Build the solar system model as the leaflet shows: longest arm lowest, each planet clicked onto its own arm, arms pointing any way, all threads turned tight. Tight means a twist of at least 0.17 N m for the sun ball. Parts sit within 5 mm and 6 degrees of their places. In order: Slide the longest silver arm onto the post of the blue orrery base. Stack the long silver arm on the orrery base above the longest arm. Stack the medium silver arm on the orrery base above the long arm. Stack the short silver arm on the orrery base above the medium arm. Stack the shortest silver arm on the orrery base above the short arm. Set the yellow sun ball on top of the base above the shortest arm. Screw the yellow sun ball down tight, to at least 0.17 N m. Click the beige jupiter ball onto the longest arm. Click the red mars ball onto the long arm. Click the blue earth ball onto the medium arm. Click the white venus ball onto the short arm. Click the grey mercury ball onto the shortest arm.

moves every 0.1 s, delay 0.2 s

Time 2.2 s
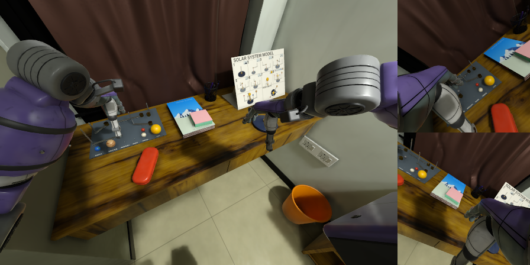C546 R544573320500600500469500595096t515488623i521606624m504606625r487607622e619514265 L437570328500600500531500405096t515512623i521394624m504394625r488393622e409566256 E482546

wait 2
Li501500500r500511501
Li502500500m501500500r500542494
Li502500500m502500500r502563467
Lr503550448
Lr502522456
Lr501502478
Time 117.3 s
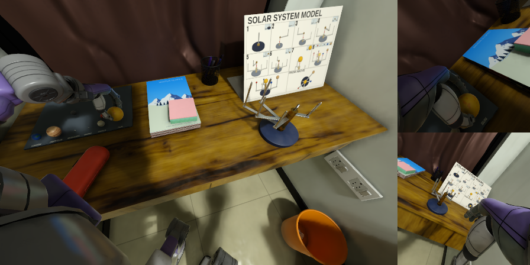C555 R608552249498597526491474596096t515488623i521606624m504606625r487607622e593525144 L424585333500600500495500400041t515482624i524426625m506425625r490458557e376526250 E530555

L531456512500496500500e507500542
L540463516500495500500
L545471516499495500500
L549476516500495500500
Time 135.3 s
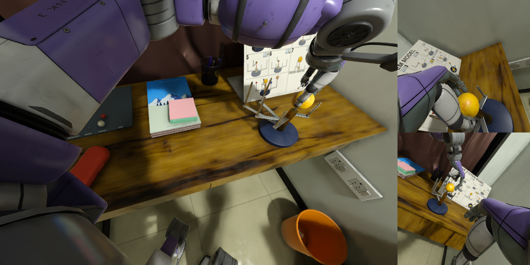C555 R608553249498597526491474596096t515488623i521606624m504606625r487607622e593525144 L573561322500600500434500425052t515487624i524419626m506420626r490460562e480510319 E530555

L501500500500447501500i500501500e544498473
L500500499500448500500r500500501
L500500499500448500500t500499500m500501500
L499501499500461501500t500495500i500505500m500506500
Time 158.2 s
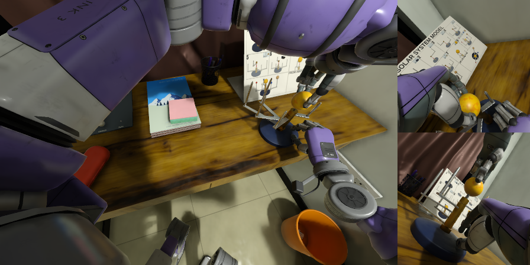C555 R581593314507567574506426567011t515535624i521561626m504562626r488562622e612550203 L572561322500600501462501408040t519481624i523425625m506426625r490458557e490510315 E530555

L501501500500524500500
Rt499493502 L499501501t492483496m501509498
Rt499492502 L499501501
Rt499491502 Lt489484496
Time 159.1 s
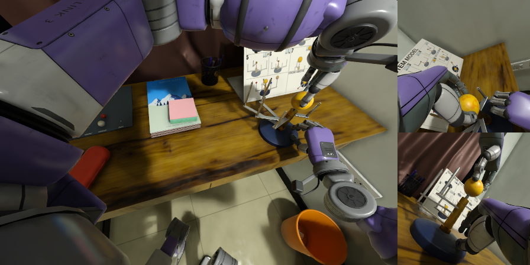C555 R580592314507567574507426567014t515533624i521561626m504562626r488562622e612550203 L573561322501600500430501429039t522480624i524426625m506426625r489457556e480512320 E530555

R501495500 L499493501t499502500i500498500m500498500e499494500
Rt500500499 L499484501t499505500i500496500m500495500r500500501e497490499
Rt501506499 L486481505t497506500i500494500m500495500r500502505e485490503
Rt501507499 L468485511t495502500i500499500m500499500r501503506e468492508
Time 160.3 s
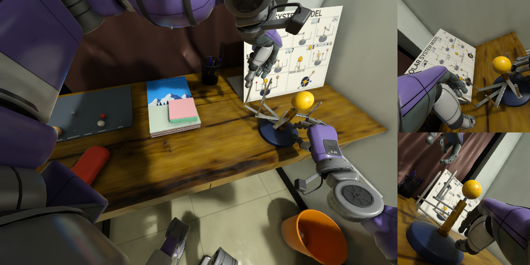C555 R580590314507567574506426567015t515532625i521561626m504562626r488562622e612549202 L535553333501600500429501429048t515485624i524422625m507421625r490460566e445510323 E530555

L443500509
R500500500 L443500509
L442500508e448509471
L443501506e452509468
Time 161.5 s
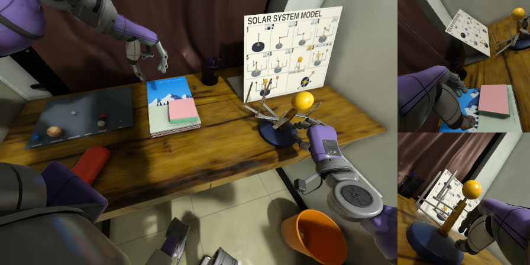C555 R580590314507567574506426567015t515532625i521561626m504562626r488562622e612549202 L463553339501600501429501429048t515485624i524422625m507421625r490460566e386524285 E530555

L442499493e488514461
L443500492e491512463
L443501491e494513466
L443501490e496513469
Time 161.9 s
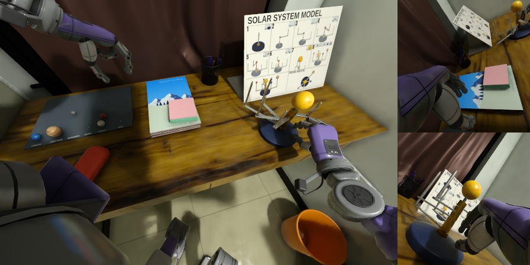C555 R580590314507567574506426567015t515532625i521561626m504562626r488562622e612549202 L439553337501600501429501429048t515485624i524422625m507421625r490460566e379530267 E530555

L444502488e498511473
L443502486e499509475
L444504485e500508477
L444506485e501507480
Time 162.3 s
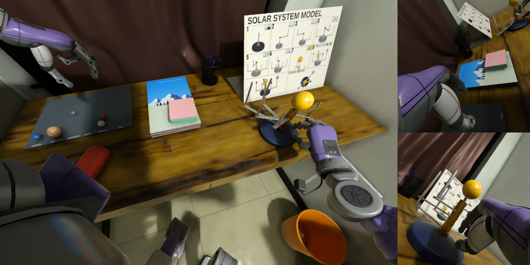C555 R580590314507567574506426567015t515532625i521561626m504562626r488562622e612549202 L415554332501600501429501429048t515485624i524422625m507421625r490460566e377535254 E530555

L446510484e501505482
L448515483e501504483
L449521482e502508485
L452526482
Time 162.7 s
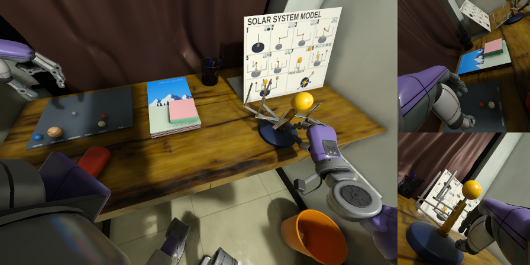C555 R580591314507567574506426567015t515532625i521561626m504562626r488562622e612549202 L393557325501600501429501429048t515485624i524422625m507421625r490460566e377539245 E530555

L462536486
L473545490
L484544494
L494535497
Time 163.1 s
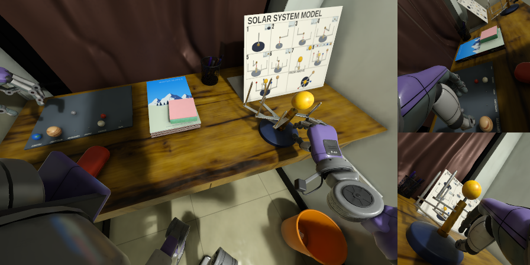C555 R580590314507567574506426567015t515532625i521561626m504562626r488562622e612549202 L374570318501600500429501429048t515485624i524422625m507421625r490460566e378542239 E530555

L499521500
hold
hold
hold
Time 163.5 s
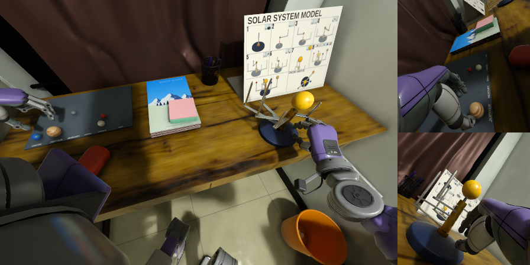C555 R580590314507567574506426567015t515532625i521561626m504562626r488562622e612549202 L372583317500600500429500429048t515485624i524422625m507421625r490460566e380546236 E530555

hold
L502507499
L503514499e500498496
L502521499e500498496
L500523500
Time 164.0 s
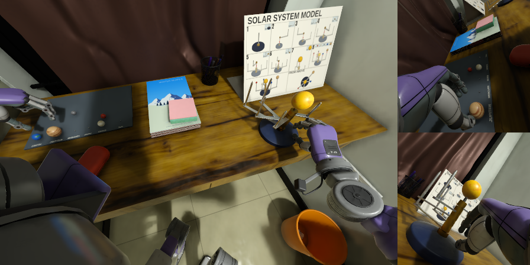C555 R580590314507567574506426567015t515532625i521561626m504562626r488562622e612549202 L372583317500600500429500429048t515485624i524422625m507421625r490460566e380547236 E530555

L500521500
L500514500e500500499
L500507500
hold
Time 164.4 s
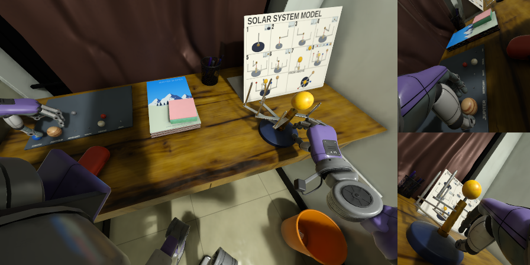C555 R580591314507567574506426567015t515532625i521561626m504562626r488562622e612549202 L372592317500600500429500429048t515485624i524422625m507421625r490460566e380547235 E530555

hold
Lt500497500i500503500m500503500
Lt500495500i500505500m500505500
Lm500505500
Lt500496500i500504500m500505500
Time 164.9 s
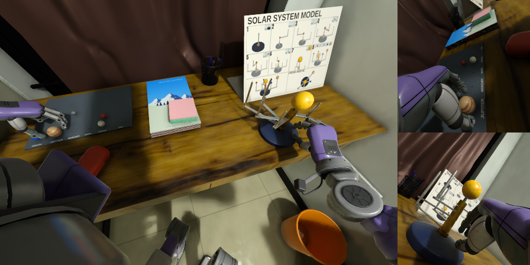C555 R580590314507567574506426567015t515532625i521561626m504562626r488562622e612549202 L372594317500600500429500429047t515484624i524422625m507422625r490460566e380547235 E530555

Lt500496500i500504500m500505500
Lt500496500i500504500m500505500
Lt500496500i500504500m500505500
Lt499500500i500504500m500501500
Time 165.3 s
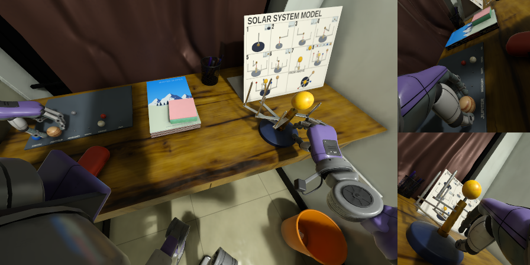C555 R580590314507567574506426567015t515532625i521561626m504562626r488562622e612549202 L372594317500600500429500429035t515479624i524428625m507429625r490460566e380547235 E530555

Li500504500
Lt500496499i500501500m500502499
Lt501489498i499502499m499505498r500500498
Lt502484497i499504499m499507498r500500497
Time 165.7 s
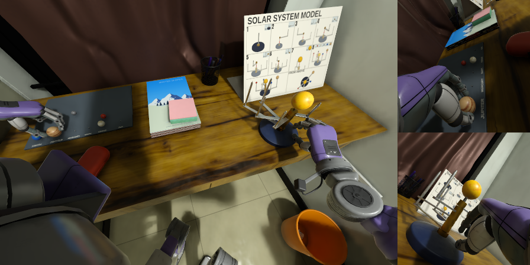C555 R580590314507567574506426567015t515532625i521561626m504562626r488562622e612549202 L372594317500600500429500429032t515479625i524432625m507431626r490460566e380547235 E530555

Lt502484497i499506499m500508498r500500497
Lm500508498r500500497
L500500500i499507498r500500497
Lr500500497
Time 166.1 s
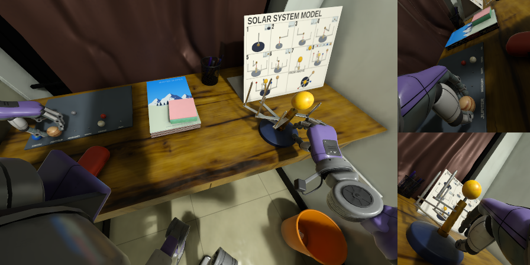C555 R580590314507567574506426567015t515532625i521561626m504562626r488562622e612549202 L372594317500600500429500429029t515476624i524431625m506432625r490460563e380547235 E530555

Lt501486496r500499497
L500498500
L500489500r500499497
L501477500500501500500
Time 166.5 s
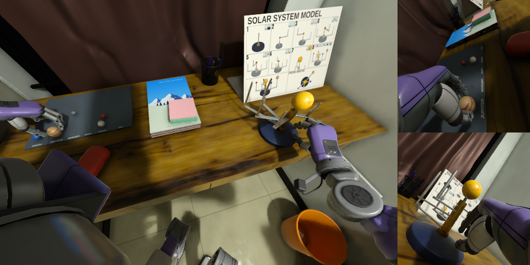C555 R580590314507567574506426567015t515532625i521561626m504562626r488562622e612549202 L372594317500600500429500429029t516476624i523432625m506432625r490460559e380547235 E530555

L505462501
L510452502500502500500t500486497r500499499
L519450504500502500500e496485504
L528452505499503500500e496486507
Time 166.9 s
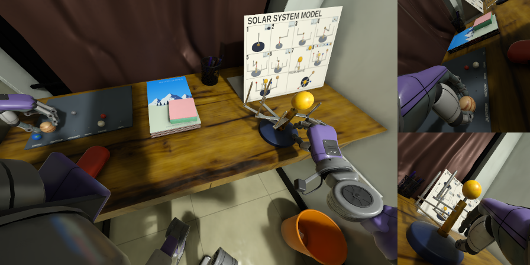C555 R580590314507567574506426567015t515532625i521561626m504562626r488562622e612549202 L373585317500600500429500430029t516476624i523432625m506432625r490459557e379543234 E530555

L537458507499504500500e497490509
L543465508500504499500e497489510
L548470509500504499500e497490511
Re500499501 L551477509500504500500e498492515
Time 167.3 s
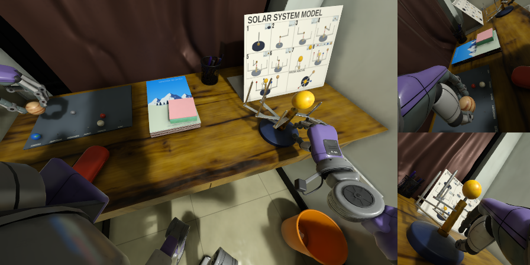C555 R580590314507567574506426567015t515532625i521561626m504562626r488562622e612549202 L384565319499600500426499433029t515476624i523432625m506432625r490458556e378537237 E530555

L552481510500504500500e498495518
L553484510500504499500
L554488510500504499500
L554489510500504499500
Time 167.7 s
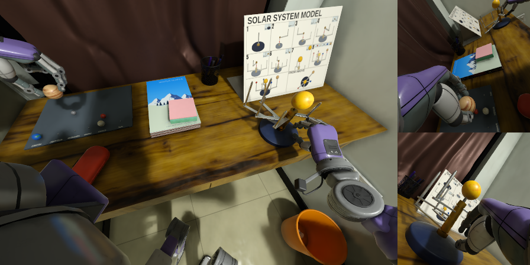C555 R581590314507567574506426567015t515532625i521561626m504562626r488562622e612549202 L404555323499600500422499437029t515476624i523432625m506432625r490458556e377534243 E530555

L556492510500504499500
L556494510500505500500e503493536
L555495510501505500500e506494539
L555496510501504499500e510491541
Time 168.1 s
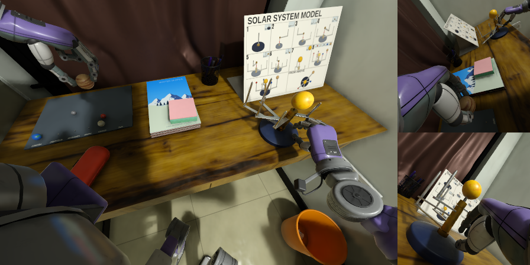C555 R580590314507567574506426567015t515532625i521561626m504562626r488562622e612549202 L428550327500600499419500442029t515476624i523432625m506432625r490458556e376529255 E530555

L556497510500504499500e512490543
L556498510500504500500e517490546
L555499511500504500500
L555500510500505499500
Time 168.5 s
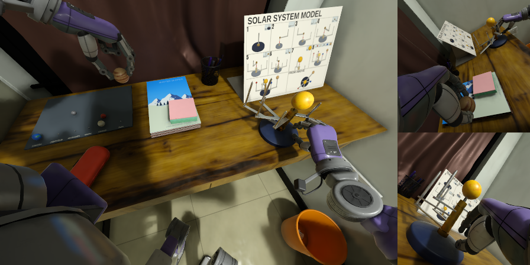C555 R580590314507567574506426567015t515532625i521561626m504562626r488562622e612549202 L451548332500600500415500447029t515476624i523432625m506432625r490458556e380526272 E530555

L557500510501505499500
L555500510501504500500
L555500510501504500500
L555500510500504499500e539493539
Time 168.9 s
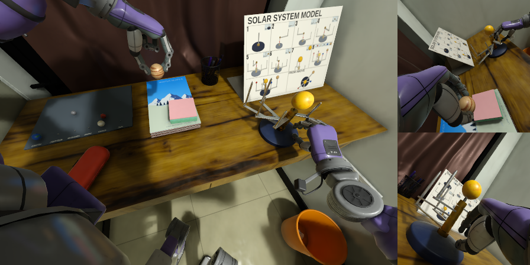C555 R580590314507567574506426567015t515532625i521561626m504562626r488562622e612549202 L474548336500600500412499453029t515476624i523432625m506432625r490458556e390522292 E530555

L555500510500504499500e541492536
L555500510501504499500e544492532
L555500510501504500500e546494528
L556499511501505500500e548495525
